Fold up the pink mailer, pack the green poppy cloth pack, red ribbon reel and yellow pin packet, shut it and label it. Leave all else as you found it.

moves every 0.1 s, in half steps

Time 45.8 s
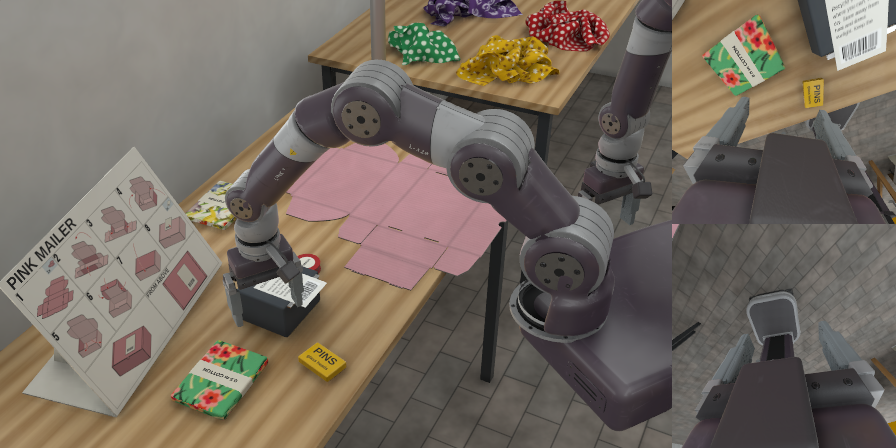C537 R612736550500600500590500543094e625611534 L461734499500600500591500542094e507627481

R502498499500500500494 L502498499500500500494
R502502508 L511500510
R502506522500500500481 L522504523500500500484
R503512543 L541512547
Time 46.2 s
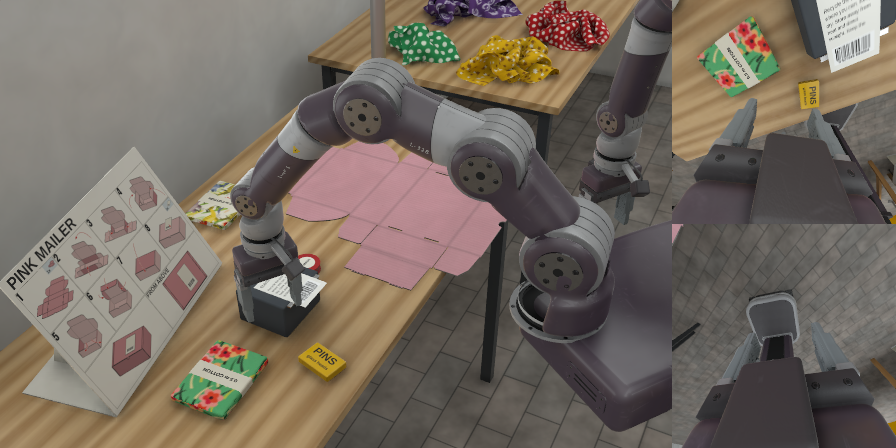C537 R612737553500600500590500543075e625612535 L464735502501600500591499543074e508627482

R502516564500500500484 L558520574500500500485
R500522581 L573524591
R501526593501500502484 L578526595501500502485
R500526597 L579526597
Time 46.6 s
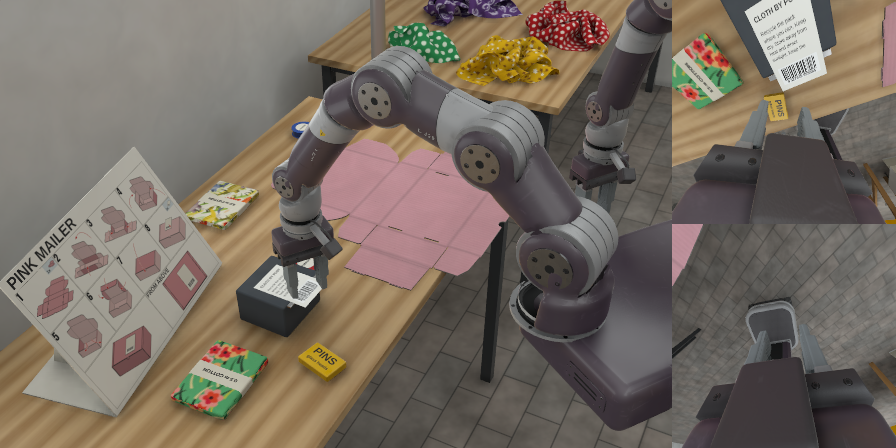C537 R611742571500600499590501543043e626619545 L479741522500600499590501543044e514629494

R500526597502500499483 L579526597502500499484
R500526597 L578526595
R498526598502500501485 L578526595502500499485
R498524598502500501500 L579528597
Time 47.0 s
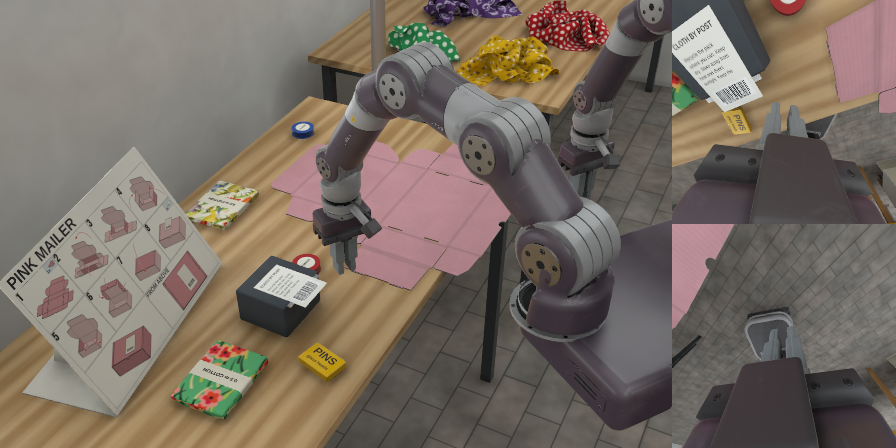C537 R611748591500600499590501543011e627630556 L495747542500600499590501543013e523634507

R500526595502500499495 L579528599502500499493
R501522582 L573524591
R500516564502500501495 L564520579502500499495
R498510542 L548514558
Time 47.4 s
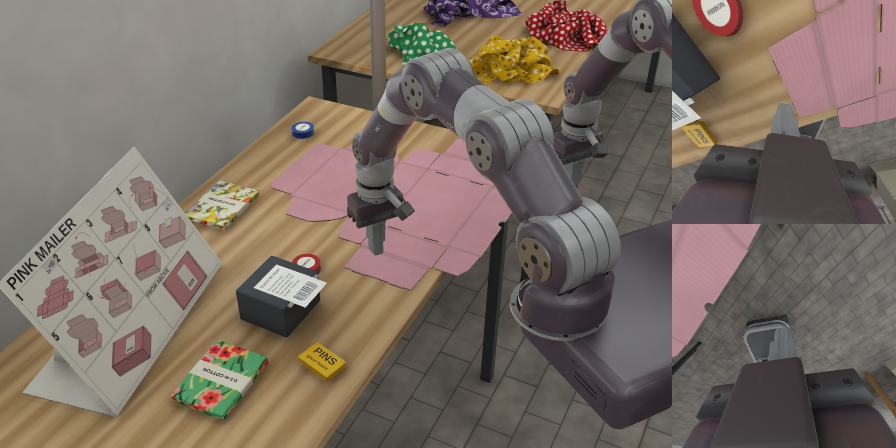C537 R611752608500600499590501543000e628641564 L509752560500600499590501543000e532642519

R498506525 L529508534
R499500513 L512502515
L503500505
hold
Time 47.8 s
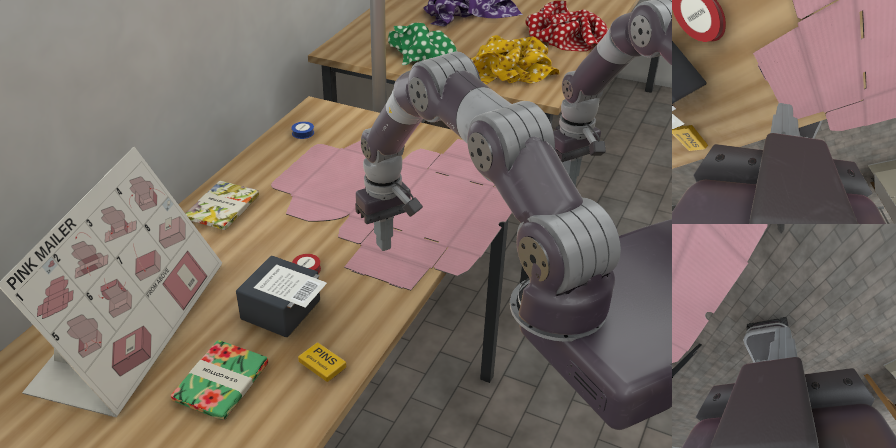C537 R611753610500600500590500543000e628644566 L512753564500600500590500543000e534644521

hold
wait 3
L501496496
R501496498
hold
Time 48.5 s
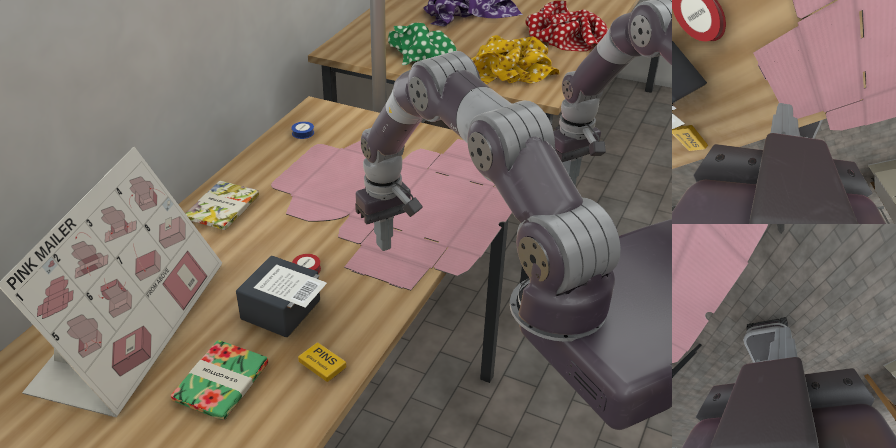C537 R611753610500600500590500543000e628644565 L512753563500600500590500543000e534644521

R501498498
hold
B500499501
B503496504
R501498498 B509489511
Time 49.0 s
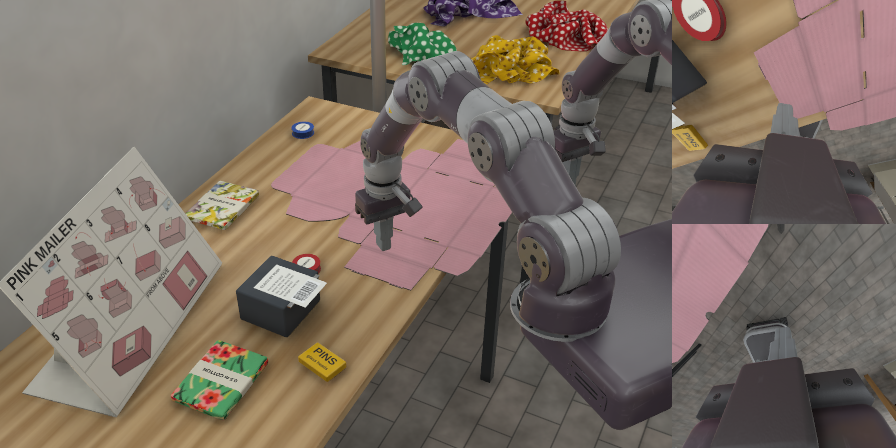C537 R610753610500600500590500543000e628644566 L511753563500600500590500543000e534644521

B515481520
B520473527
B526466534
B531460540
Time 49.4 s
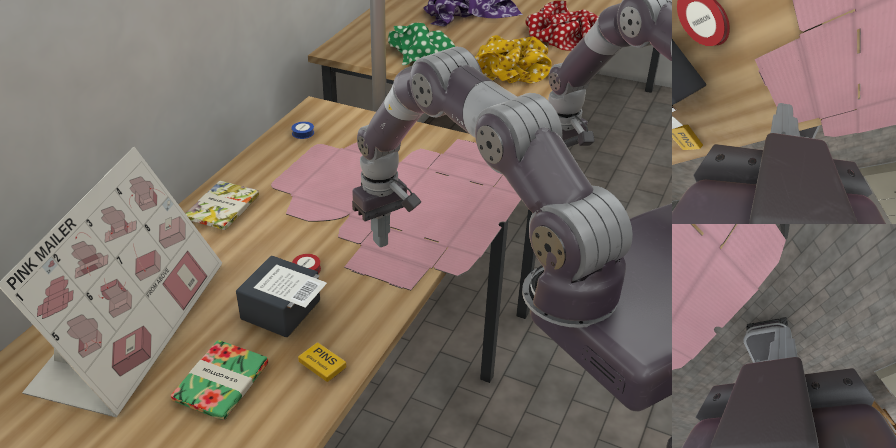C537 R606753619500600500587500549000e626644579 L510753566500600500587500548000e536644527

B535455546
B538452550
B542448553
B544445556
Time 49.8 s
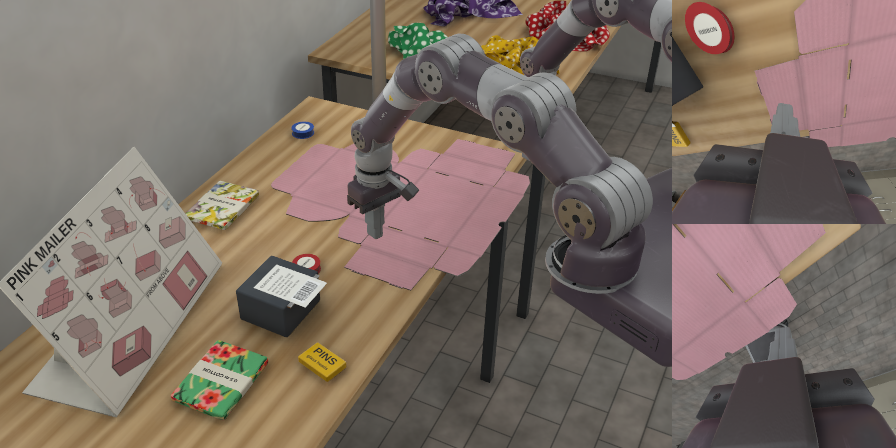C537 R593753641500600500579500562000e620644602 L507753574500600500579500562000e539644538

B544445557
B544445558
B543446556
B542448553
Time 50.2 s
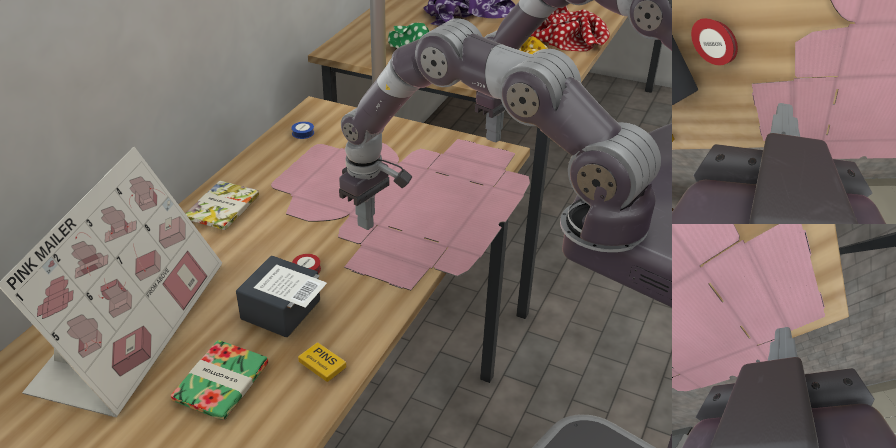C537 R579753660500600500569501573000e609644628 L503753580500600500569500573000e539644551

B539451550
B535455546
B531460541
B526467534
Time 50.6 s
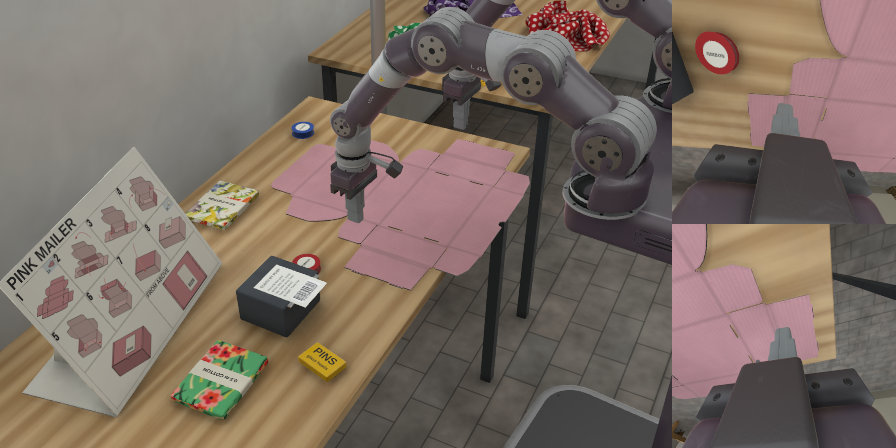C537 R560753677500600499556501583000e597644647 L498753587500600500556500583000e539644561

B521473528
B515480521
B509488512
hold
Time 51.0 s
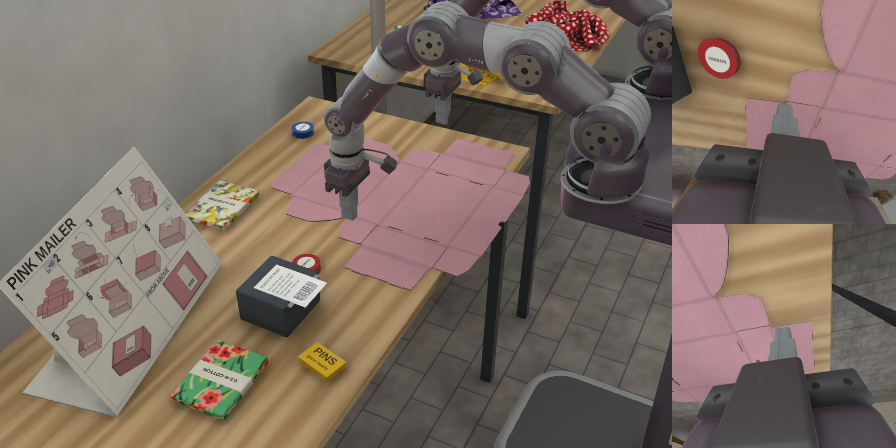C537 R551753683500600499551501586000e591644655 L495753589500600500551500586000e538644566

hold
hold
hold
hold
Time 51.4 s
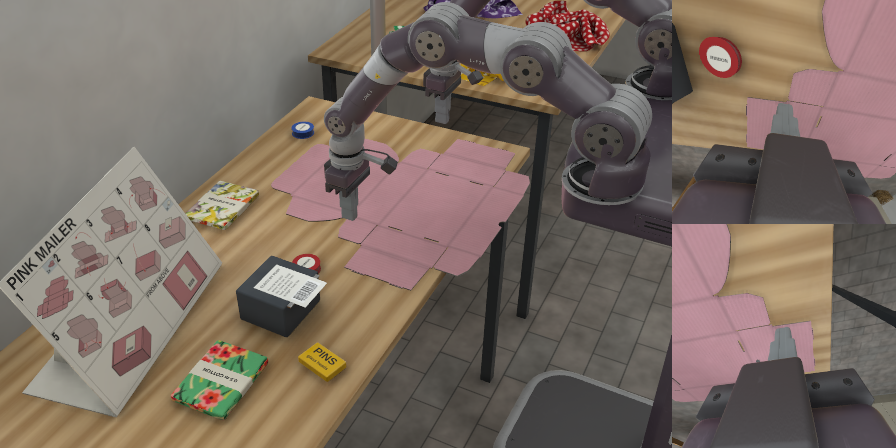C537 R551753682500600500551500586000e591644656 L495753588500600500551500586000e538644566

hold
hold
hold
R501500498 L501500498
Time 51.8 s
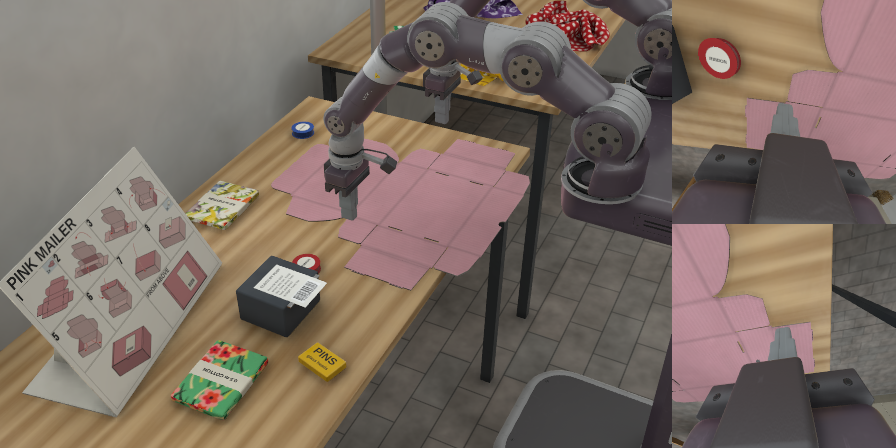C537 R551753683500600500551500586000e591644656 L495753589500600500551500586000e538644566

R499518496 L501516498
R494538493 L499536496
R490556492 L497554495
R489562490502498499500 L497562495500498500500
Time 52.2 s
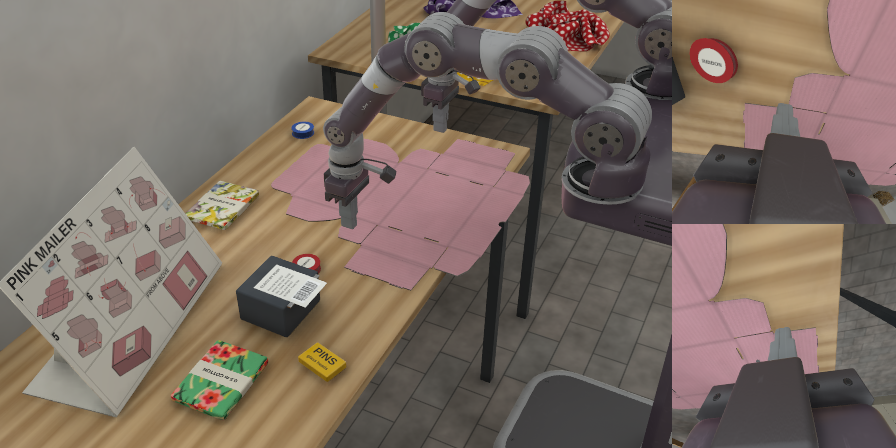C537 R550759682500600500551500586000e588650656 L495758588500600500551500586000e536650567

R491552490 L498552494
R494538491 L501536496
R499524496 L501522498
R501516498 L502516499
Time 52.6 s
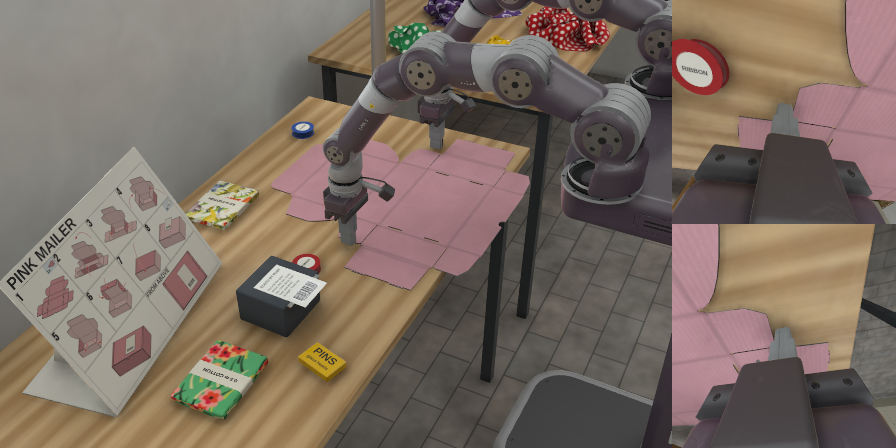C537 R548769680500600500550500587000e586658656 L494768587500600500550500586000e534658567

R502512499 L502514499
R501512498 L502512499
R502508499 L502508499
hold
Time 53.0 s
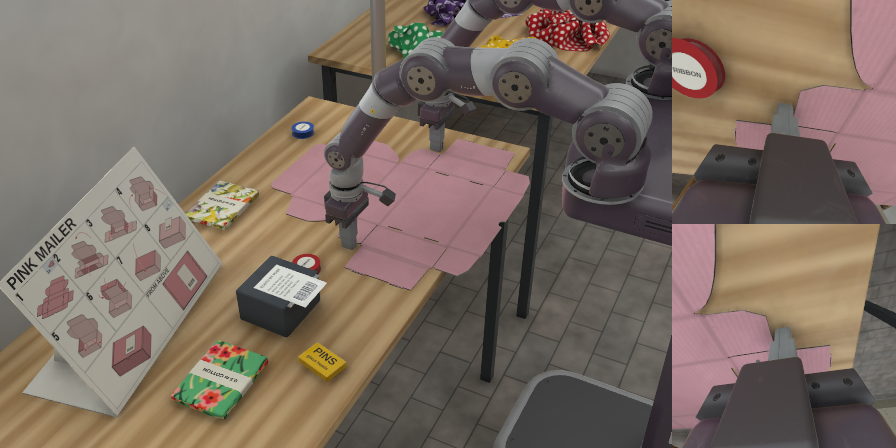C537 R548771680500600501550500586000e586660656 L494771587500600500550500586000e534660567

hold
R499504496 L503502503
R496500493 L504500507
R495498487 L507500511
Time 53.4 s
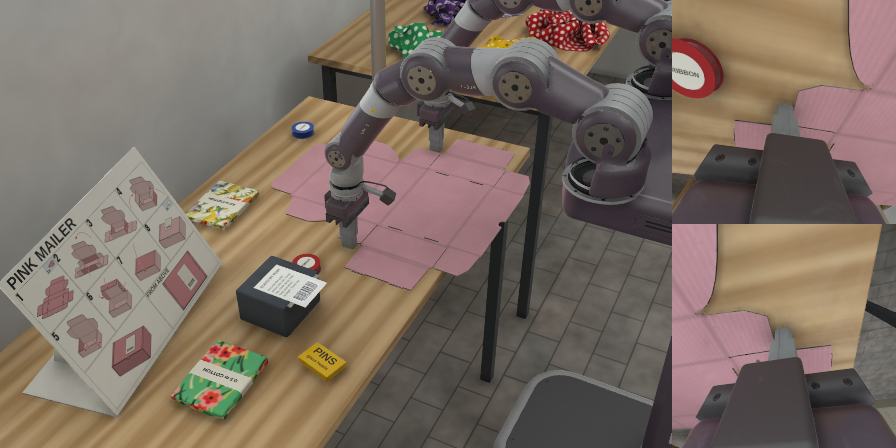C537 R548771680500600501550499586000e586660655 L494771588500600500550500587000e534660568

R495498487 L509498510
R497498490 L508498506
hold
L505498503502500499500
hold
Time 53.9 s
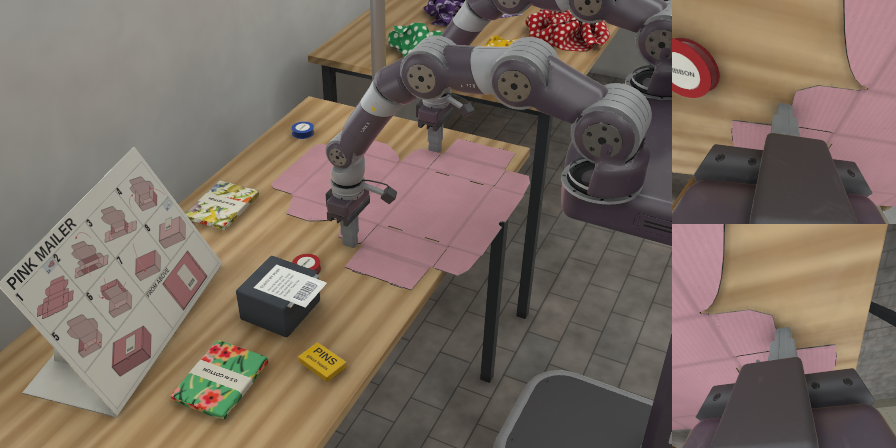C537 R547771679500600501550499586000e585660655 L495771589500600499550501587000e535659568

hold
R483498505 L489498513
R468498512 L473498522
R462500514 L469500524
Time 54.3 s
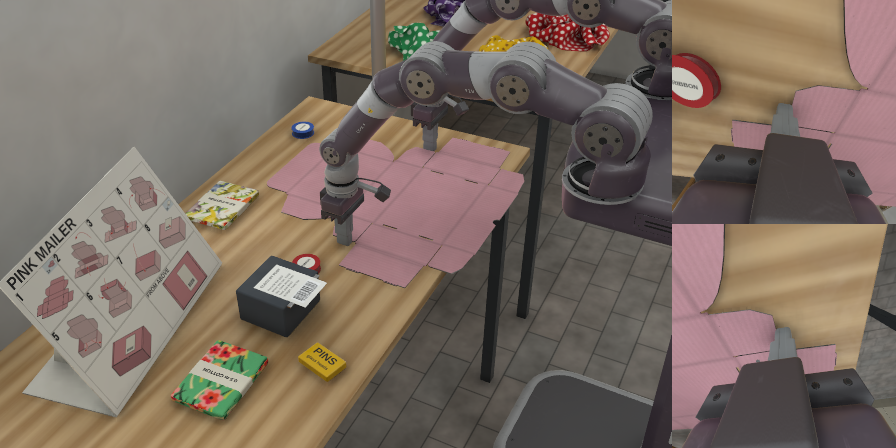C537 R543771681501600501550499586000e585663655 L491771591500600499550501587000e534662569

R470498510 L476498521
R479500507 L488490516
R494498502 L497480511
R498498499 L504474509
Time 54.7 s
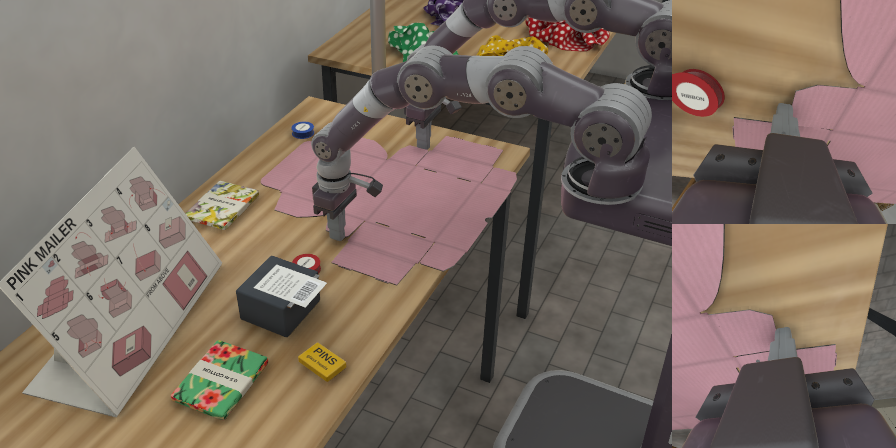C537 R540771683501600501550499586000e584666655 L488769593500600499550501586000e533664569

L509470510
L509466512
L512464515
L513466519507500496500
